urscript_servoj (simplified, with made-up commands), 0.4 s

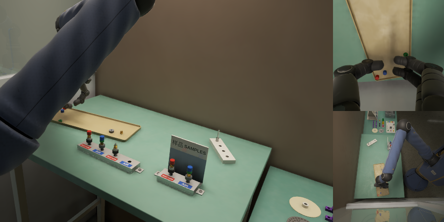R joints -28 139 23 104 -55 40 10, 734 -425 59, 3 13 -99, -65 76 8, 21, tips 0 -23 158, 15 21 160, -15 21 160. Torso joints 433. Base. Camera -394 -479 501, 88 -30 -37, -28 -95 9
servoj([-0.4815, 2.4281, 0.4004, 1.8111, -0.9636, 0.7064, 0.1738])
rq_move(220)
set_thumb([0.000, -0.023, 0.158])
set_index([0.015, 0.021, 0.160])
set_middle([-0.015, 0.021, 0.160])
set_torso([0.433])
set_base([0.000, 0.000, 0.0000])

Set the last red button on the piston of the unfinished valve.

servoj([-0.6794, 2.4536, 0.5818, 1.6402, -1.0230, 0.6831, 0.1509])
set_base([0.000, 0.000, -0.0004])
